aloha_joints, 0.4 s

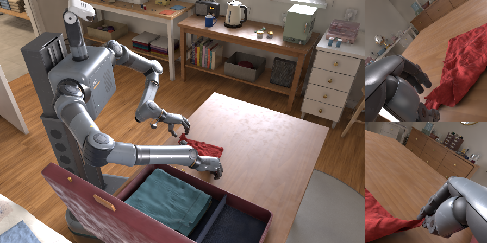R joints 65 61 -83 85 -134 20 -116, 665 -151 42, 22 24 -95, 96 14 25, 0, tips 12 46 121, 24 48 124, 6 53 128, -13 48 121. L joints 34 46 -81 124 -10 -98 108, 460 92 32, 25 9 -96, -90 -34 -26, 40, tips 17 -18 123, 26 -75 125, 6 -75 125, -15 -75 121. Torso joints 607. Base. Camera 727 -1081 1054, -17 77 -62, 98 20 -2
[0.601, 0.797, -1.417, 2.163, -0.176, -1.717, 1.877, 0.42, 0.017, -0.018, 0.123, 0.026, -0.075, 0.125, 0.006, -0.075, 0.125, -0.015, -0.075, 0.121, 1.133, 1.071, -1.441, 1.475, -2.342, 0.357, -2.022, 0.00, 0.012, 0.046, 0.121, 0.024, 0.048, 0.124, 0.006, 0.053, 0.128, -0.013, 0.048, 0.121, 0.607, 0.000, 0.000, 0.000]

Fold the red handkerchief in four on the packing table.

[0.602, 0.842, -1.381, 2.221, -0.138, -1.707, 1.842, 0.42, 0.017, -0.018, 0.123, 0.026, -0.076, 0.125, 0.006, -0.075, 0.125, -0.015, -0.076, 0.121, 1.134, 1.071, -1.442, 1.475, -2.342, 0.357, -2.023, 0.00, 0.021, 0.073, 0.107, 0.022, 0.029, 0.114, 0.006, 0.037, 0.119, -0.012, 0.049, 0.121, 0.607, 0.000, 0.000, 0.000]
